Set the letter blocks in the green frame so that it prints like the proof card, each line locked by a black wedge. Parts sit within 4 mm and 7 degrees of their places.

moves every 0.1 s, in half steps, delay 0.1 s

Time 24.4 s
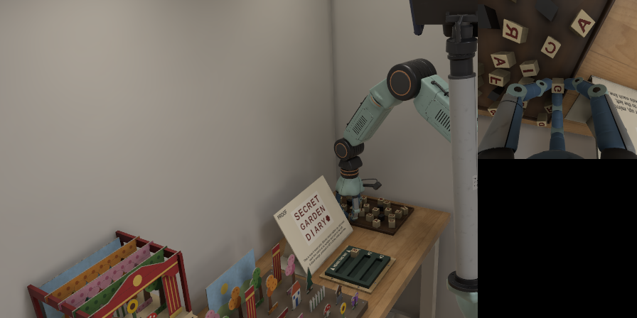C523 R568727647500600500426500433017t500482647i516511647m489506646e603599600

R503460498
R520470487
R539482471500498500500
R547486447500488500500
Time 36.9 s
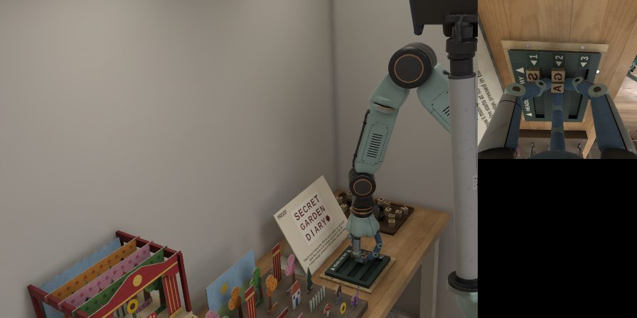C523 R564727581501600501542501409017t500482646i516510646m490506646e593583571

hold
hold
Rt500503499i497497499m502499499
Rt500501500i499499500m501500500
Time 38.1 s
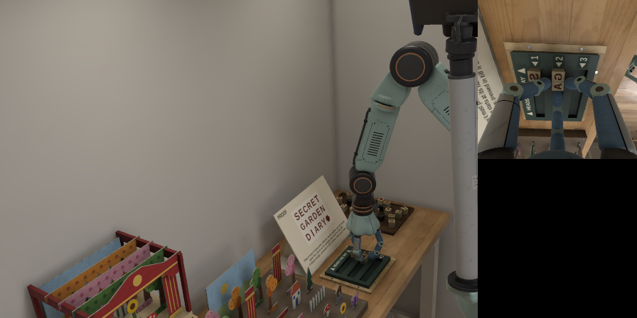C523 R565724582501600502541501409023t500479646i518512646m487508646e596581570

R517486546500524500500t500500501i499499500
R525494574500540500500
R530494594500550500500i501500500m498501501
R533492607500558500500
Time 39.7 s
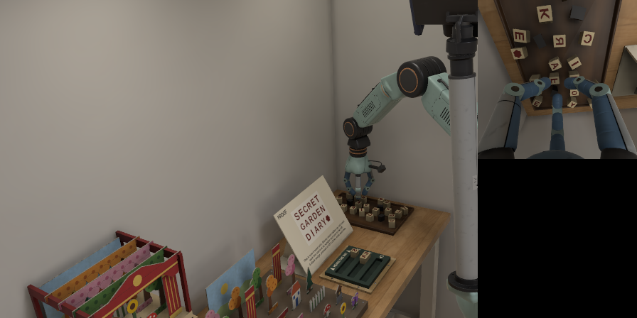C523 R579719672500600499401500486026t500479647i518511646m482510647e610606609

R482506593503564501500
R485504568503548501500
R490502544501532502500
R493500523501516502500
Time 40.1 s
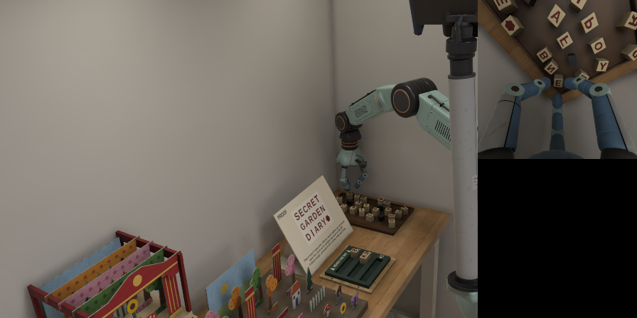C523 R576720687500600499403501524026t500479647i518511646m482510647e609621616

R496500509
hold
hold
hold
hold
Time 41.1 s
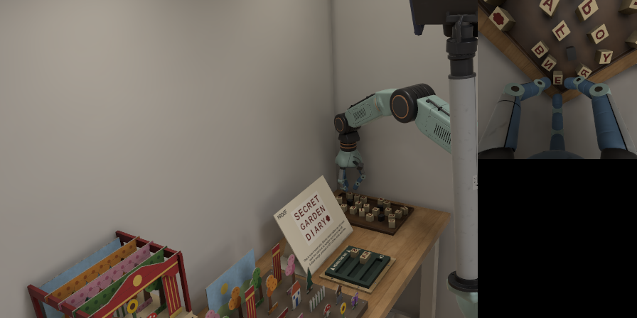C523 R575724688500600500404500527026t500479647i518511646m482510647e608625617

R502524499
R500516500
hold
hold
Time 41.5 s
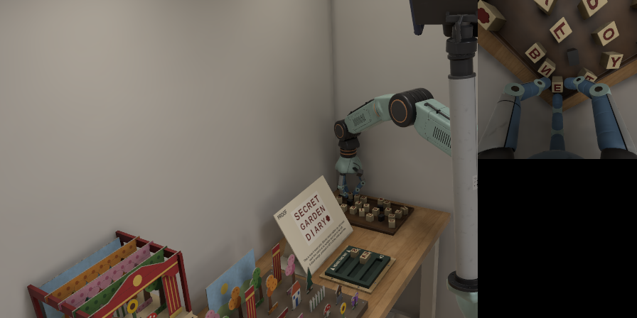C523 R575729688500600500404500527026t500479647i518511646m482510647e608627617

R500500500t500506500i496497501m505497500
Ri492495501
Rt500506499i496497500
Rt500501499i500500499m505497499
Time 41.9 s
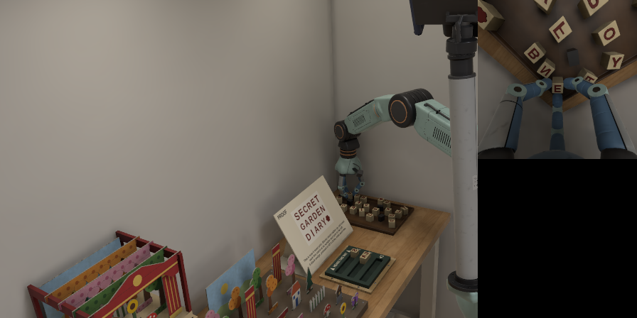C523 R575729688500600500404500527018t500483648i515510648m486508647e608627617

Rt500505498i495496497m504498498
Rt500507497i492494496m505497497
Rt500506498m503498498
Rt500505498i494495497
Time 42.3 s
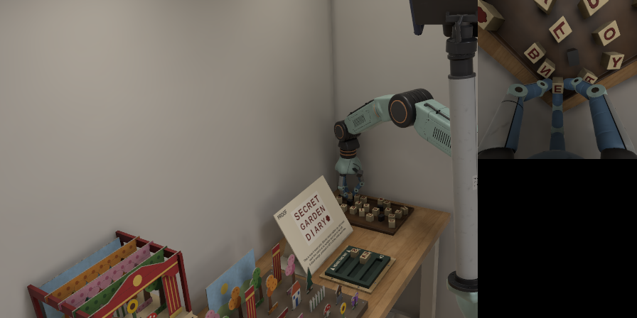C523 R575729688500600500404500527016t500484647i515510647m488507646e608627617

Rm502499499
hold
Ri495494497
R500498500
R500490500
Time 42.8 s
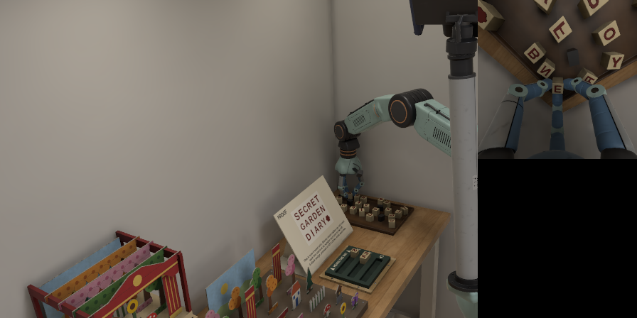C523 R575729688500600500404500527016t500484647i515510647m488507646e608627617

R500480500
R500468500
R500460496
R502472473
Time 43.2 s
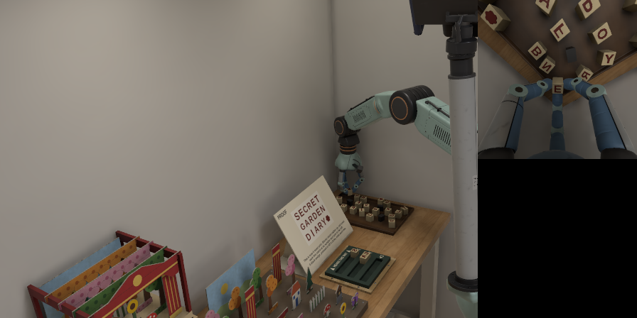C523 R575722687500600500404500527016t500484647i515510647m488507646e608623616

R501486445
R500492413499500498500
R498490391
R496488376
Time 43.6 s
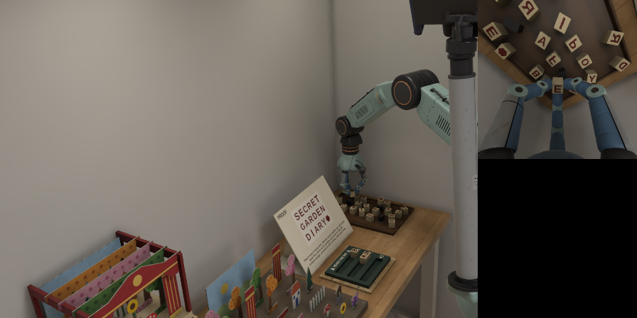C523 R575720670500600500404500527016t500484647i515510647m488507646e608607608

R493490370499500498500i494494497m503499499
R489492368i494493496m504498498
R484496371t500506497
R480498372496500498500
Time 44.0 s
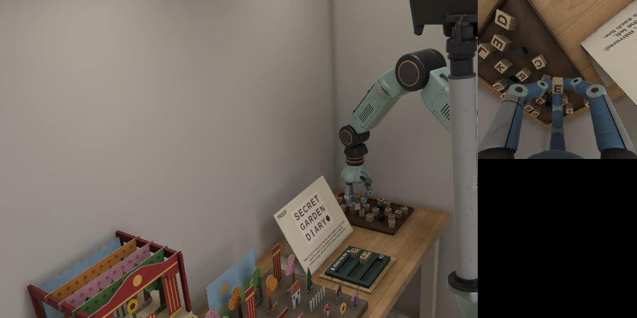C523 R573718642501600500404501527016t500484647i515509647m488507646e607591595

R474500370t500505498i494494497m502499499
R470502371t500506498m503499499
R463504372497494499500i494493497
R459506377497470499500
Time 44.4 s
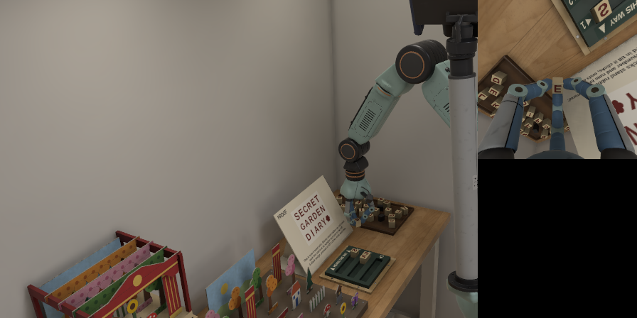C523 R566719614502600500403502525016t500484647i515509647m489507646e602584583

R456508379497444499500i493493496m503498498
R456508386496428500500
R459508403496424500500
R469506430496440500500
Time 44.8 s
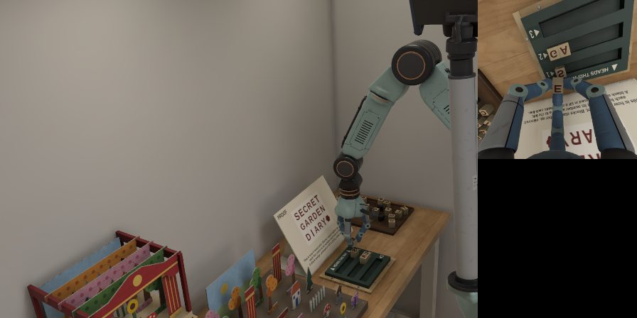C523 R557720590503600499403502477016t500484647i515509647m489507646e595583572

R478504457498462501500
R489502479498480501500i494494497m501499500
R495502491498492501500t500505498
hold
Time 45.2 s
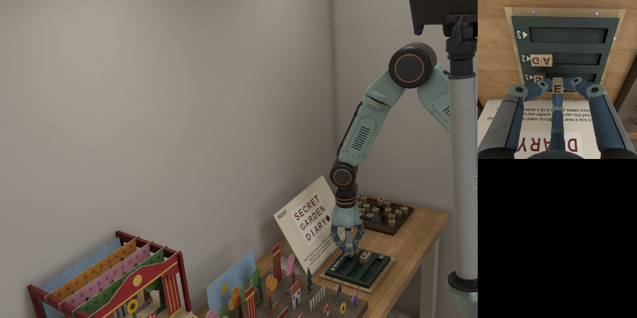C523 R554721584503600499409502459016t500484647i515509647m488507646e593583570

hold
hold
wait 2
R500508500499502498500
R500516500499504498500
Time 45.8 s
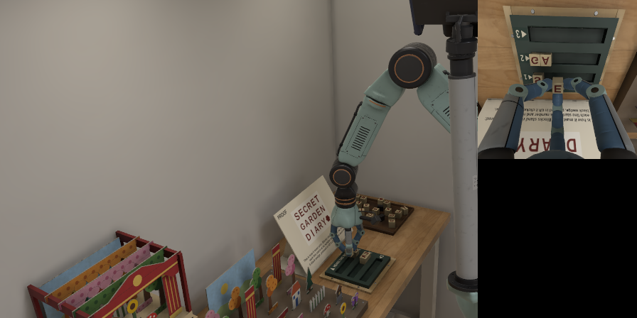C523 R554721584502600498409502459016t500484647i515509647m488507646e593583570

R500518500
R501514502
R501512502
R500512500
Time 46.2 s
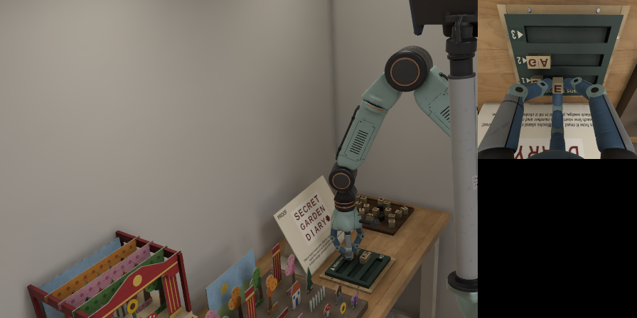C523 R554724584503600498408502461016t500484647i515509647m488507646e591586571

R500512500
R500510500
R501508502
R501506502
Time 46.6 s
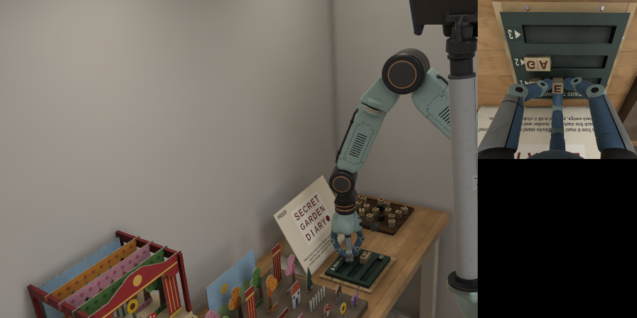C523 R554727584503600498408502461016t500484647i515509647m488507646e589587572

hold
hold
Rt500504498i496495498m501500500
Rt500501499i499498499m501500500
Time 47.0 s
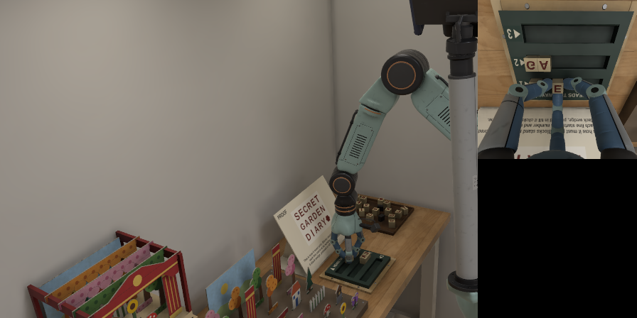C523 R554727585503600498408502461016t500484647i515509647m488507646e589587572

Rt500499500i501501500m499501500
Rt500497500i503502500m497502500
Rt500496500i503502500m496502500
Ri503501500m496502500
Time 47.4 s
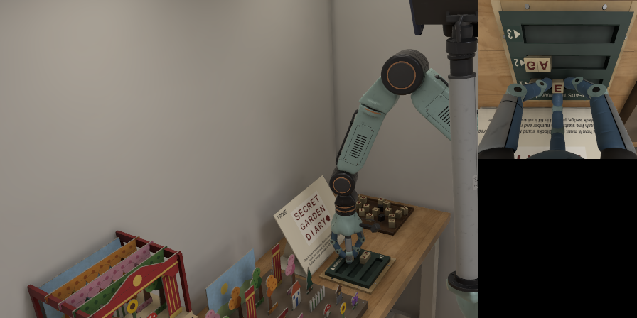C523 R554727585503600498408502461021t500481647i518511648m487508646e589587572

Rt500497500i501500500
Ri501500500m498501500
R500498500t500498500
R500480500
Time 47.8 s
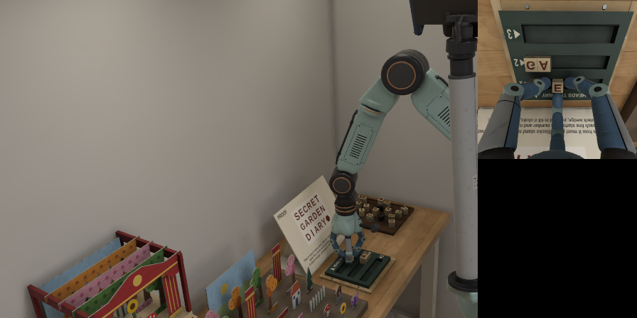C523 R554727585503600498408502461025t500479647i518511647m484510646e589587572

R502466503t500497501i502501500m498501501
R511470521500498500500t500499500i501500500m498501501
R522484543500494500500t500501500
R532488567501490502500i500499499m498501500
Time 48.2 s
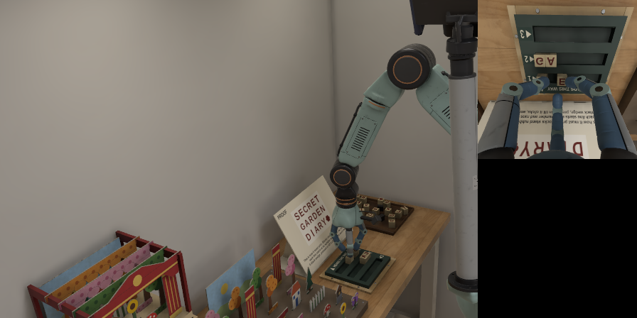C523 R556722589503600498409502459028t500477647i520512647m482511647e594584572

R542488582501488502500
R549488594501488502500m499500500
R551488598501486502500
R550492601501486502500
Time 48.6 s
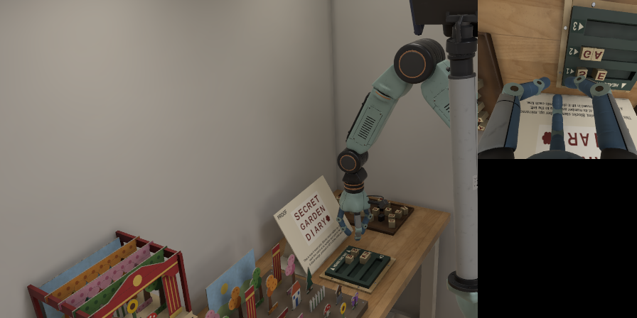C523 R566719609501600498413500450028t500478647i519511646m481511647e602583581

R549496599503486501500
R550500601503486501500
R549502599503486501500
R547506591503488501500
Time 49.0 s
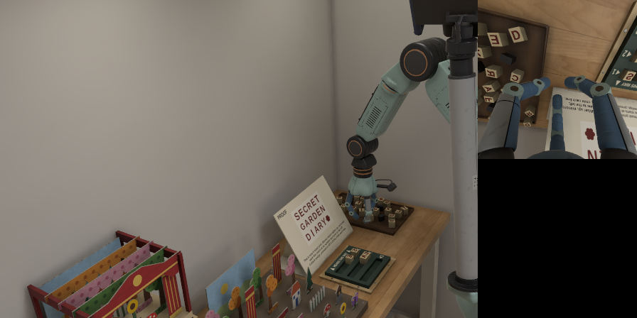C523 R577719630500600499419499441028t500478647i519511646m481511647e609586590

R540506581502490499500
R530504559502492499500
R519502538503494501500
R509502518
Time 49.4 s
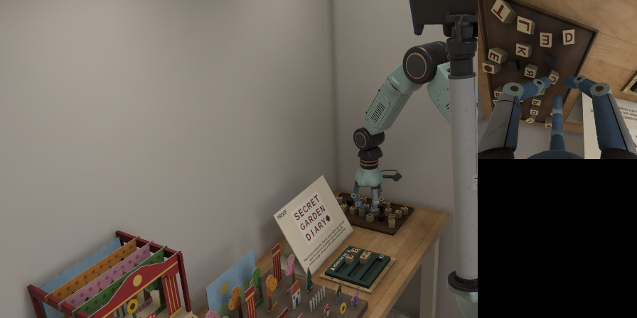C523 R584720643500600500423500436028t500478647i519511646m481511647e612589596

R504502507
R501500502
hold
hold
hold
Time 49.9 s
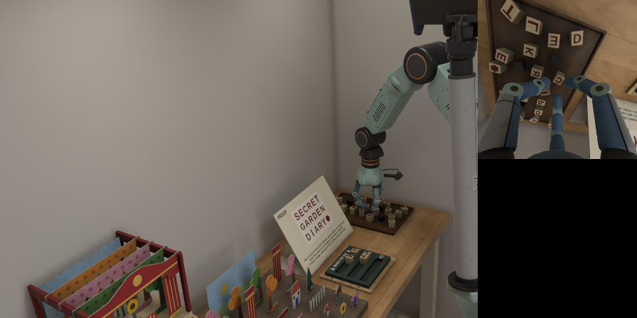C523 R585720644500600500423500436028t500478647i519511646m481511647e612590597

hold
R500516500
R500530500
R500534500
R500530500
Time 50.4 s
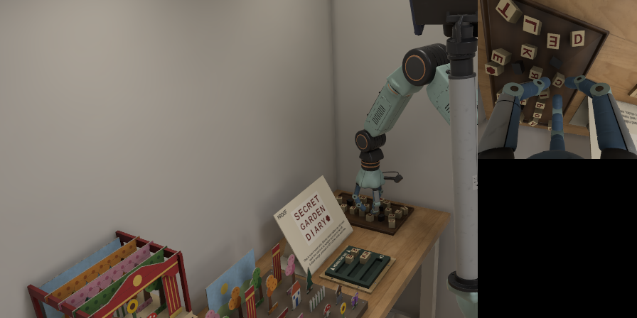C523 R585724644500600500423500436028t500478647i519511646m481511647e611593599

R500524500
R500518500
hold
hold
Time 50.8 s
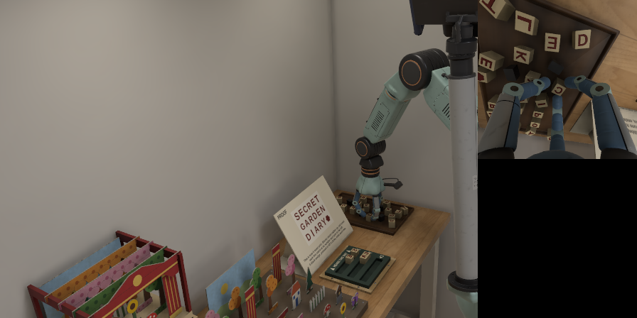C523 R585729644500600500423500436028t500478647i519511646m481511647e610595601

R500500500t500506500i496498500m505497500
hold
Rt500506500i496498500m505497500
Rt500506500i500501500m501500500
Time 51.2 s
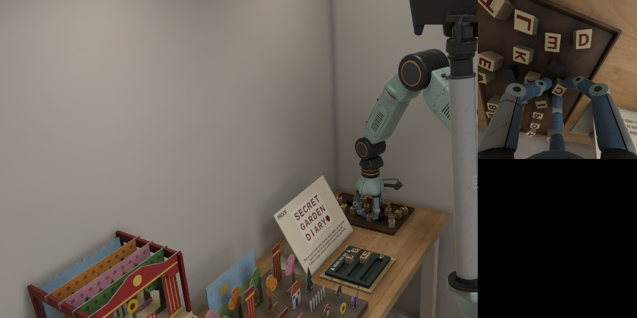C523 R585729644500600500423500436021t500483647i517509647m484509647e610595601

Rt500506500i500501500
Rt500503498i495498498m506497497
Rt500502497i492495496m508495496
Rt500503498i490494496m509495496
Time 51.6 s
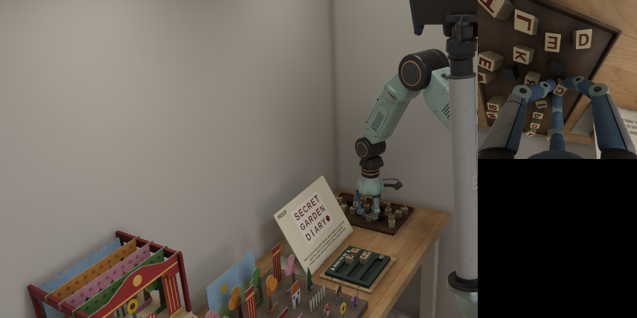C523 R585729644500600500423500436017t500488646i517510647m485508647e610595601

Ri491496497
Ri492498498m508498497
hold
R500498500t500501499i493499498m507499498
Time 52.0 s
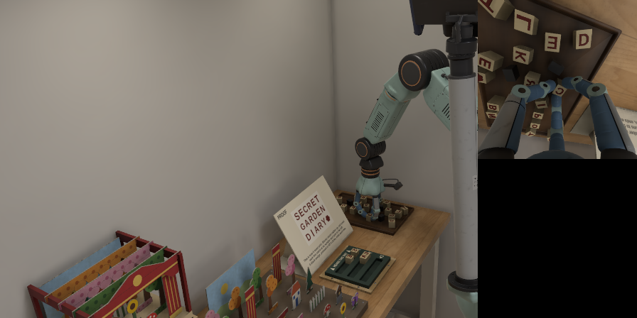C523 R585729644500600500423500436015t500488646i516508647m485507647e610595601

R500490500
R500480500
R500468500
R498462497499504498500
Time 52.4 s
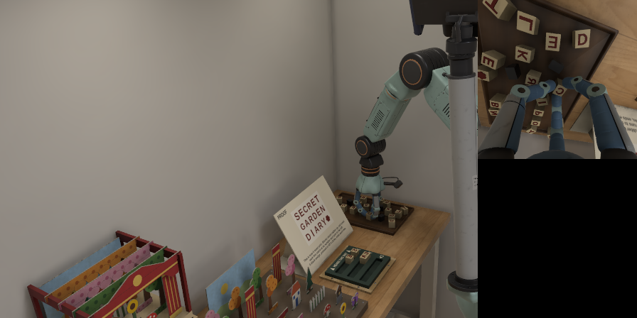C523 R585726644500600500423500436016t500488646i517508647m485507647e611592599

R491470482499522498500t500501500
R483486466500544500500
R472492447500568500500
R466492434500584500500i492498497m508499497
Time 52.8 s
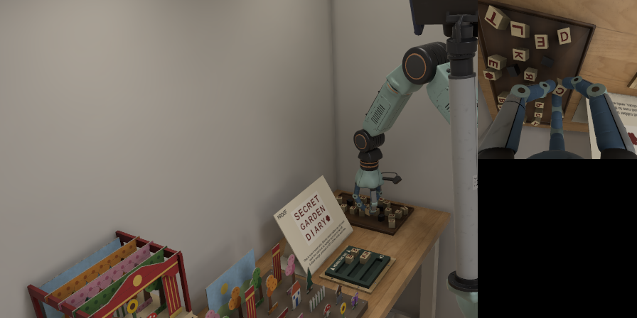C523 R582720639500600500410500456016t500488646i517508647m485507647e610588594

R461492425500596500500t500502499m509498497
R461492421500602500500i491498497
R461492421500602500500i491498496
R460496419500604500500
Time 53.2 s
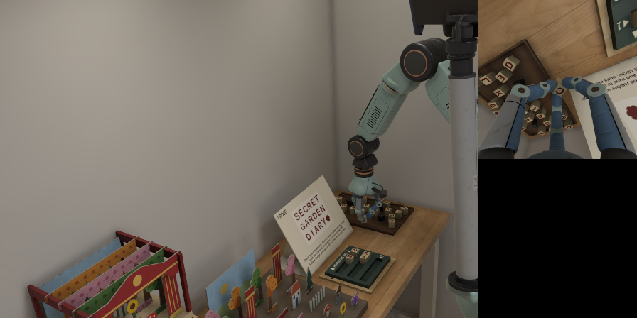C523 R574718623501600501403500525015t500488646i516508647m485507647e606584585

R458498418501606502500
R460500419501604502500
R460502419499604503500m510499496
R458504420499604503500
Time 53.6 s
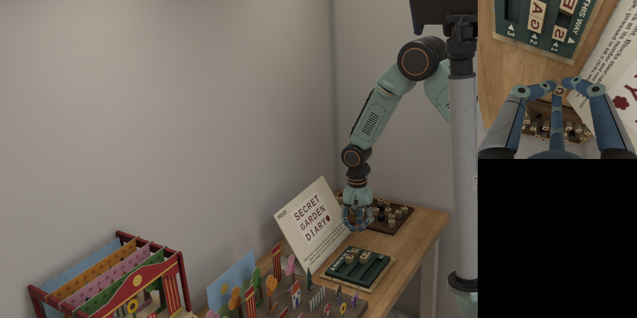C523 R565718605501600502449499586015t500488646i516508647m485507647e601581577

R461508421501604502500
R460510419501604502500
R463508424499596503500t500501500
R466508434499584503500
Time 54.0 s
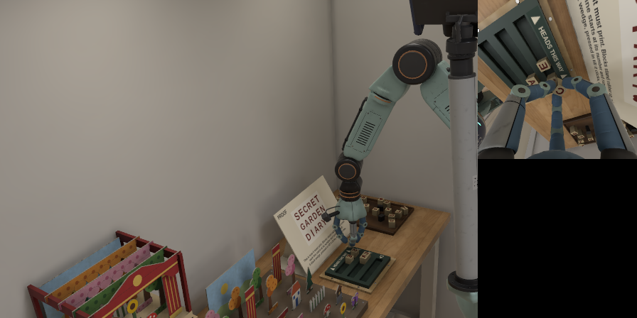C523 R556720588501600502522497598015t500488646i516508647m485508647e594582569

R476506454501564502500
R484504470501542502500
R493502485498520501500
R499502494498508501500
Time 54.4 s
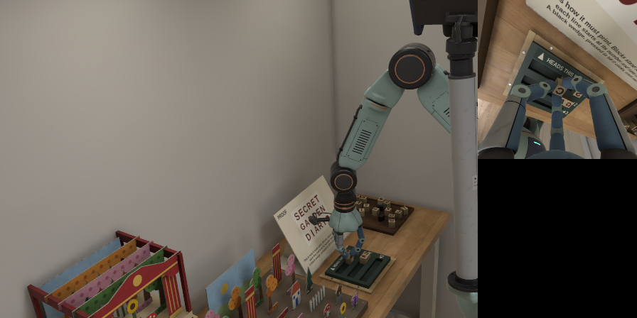C523 R551721579501600503560497580015t500488646i516508647m485508647e591582566

hold
R500500500
hold
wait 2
R500508500502498499500
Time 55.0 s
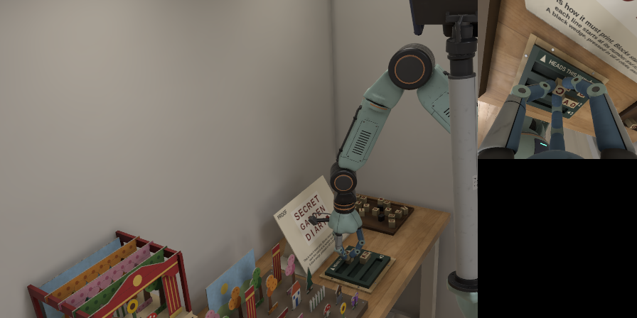C523 R551721579501600502561498579015t500488646i516508647m485508647e591582566

R499516498503496498500
R499518498
R500514500
R501512502
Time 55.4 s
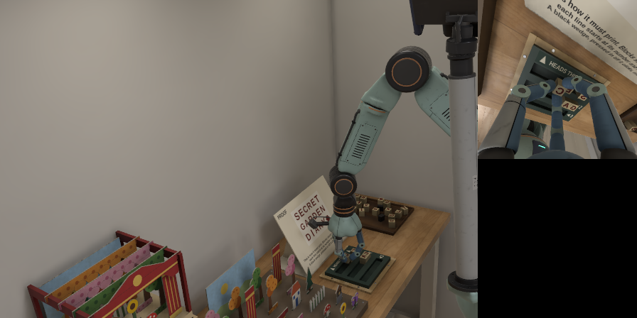C523 R551724579502600504560496580015t500488646i516508647m485508647e589585566

R501510502
R501512502m510498496
R501510502
R505508509
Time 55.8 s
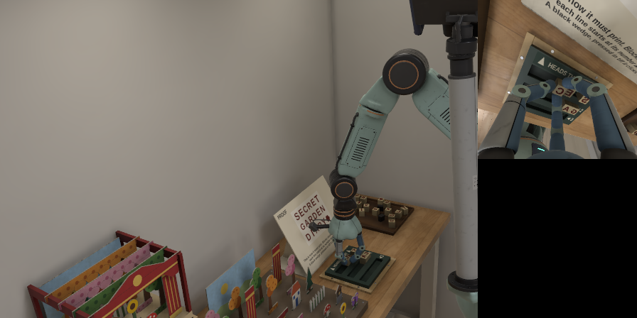C523 R551727579502600504559496580015t500488646i516508647m485508647e588586567

R512504516
R517502520
R516500518
R510500513
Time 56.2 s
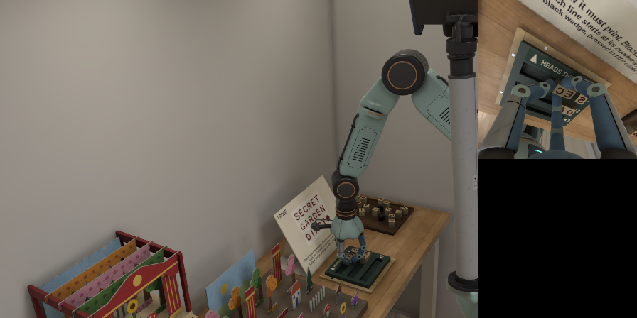C523 R554727582502600503560496580015t500488646i517508647m485507647e589586569

hold
Ri491499497m508499497
Rm509499496
Ri493499497m507499497
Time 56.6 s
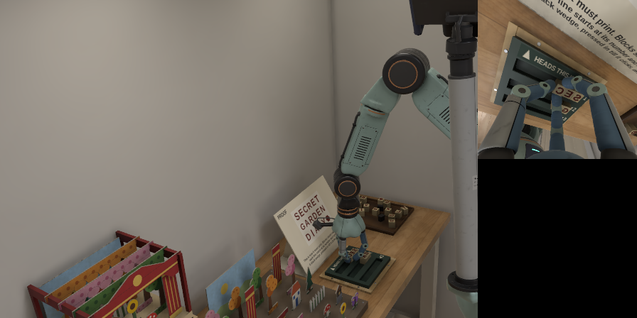C523 R554727583502600504560496580015t500488647i517508647m486507647e589586570

Rt500501500i497500499m502500499
Rt500499500i501501500m499501500
Rt500497500i503502500m497502500
Rt500494500i504503500m495503500
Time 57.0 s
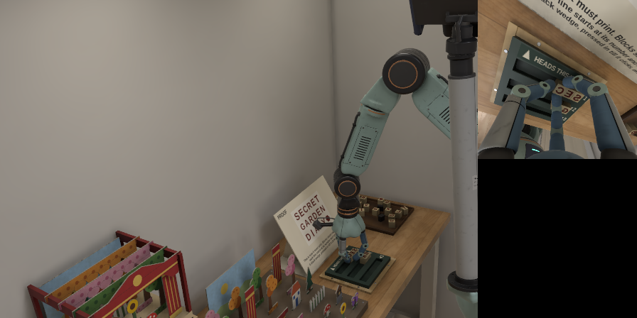C523 R554727583502600504560496580018t500487647i519508647m485507646e589586570

Rt500492500i504504500m494504501
Rm493505501
Ri499501500m493505502
R500498500i496499500m493505502
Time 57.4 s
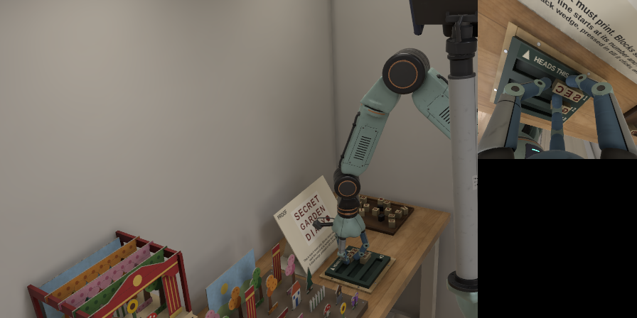C523 R554727583502600504560496580028t500479647i522512647m484509645e589586570

R502482499m492505502
R504466502t500499500i498499500m492505502
R515472521m498501501
R529486548m503498500
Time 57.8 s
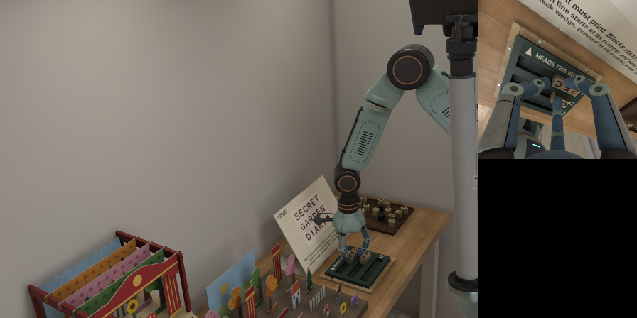C523 R556722585502600504559496580032t500478647i519511647m476514647e593583569

R543492574m504497499
R551492593
R555490607500500500500
R553490616500494500500m501499500
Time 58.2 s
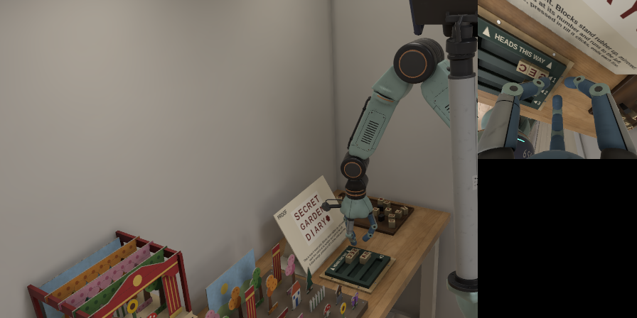C523 R566720604501600503560497580029t500478647i519511647m480511647e601582578

R545492618499472498500
R535494622499448498500
R527494627499432498500
R518496628500424500500
